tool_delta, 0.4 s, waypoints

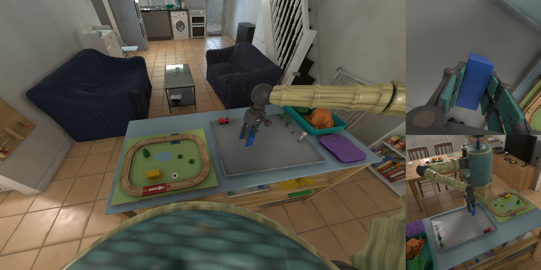R 242 526 496, -1 100 0, -93 -1 -37, 34. Base. Camera 661, 0 73 68, 100 0 0

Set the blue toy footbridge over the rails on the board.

R420633497499499508466 B500500500
